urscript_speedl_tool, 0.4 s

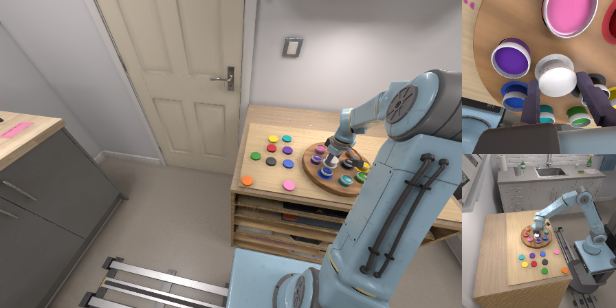R 401 512 449, 1 100 1, 87 -2 49, 45. Base. Camera 583, 0 73 69, 100 0 0

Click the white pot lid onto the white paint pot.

speedl(in_tool([0.000, 0.000, -0.022, -0.01, 0.00, 0.00]), a=5)
rq_move(55)
set_base([0.000, 0.000, 0.000])
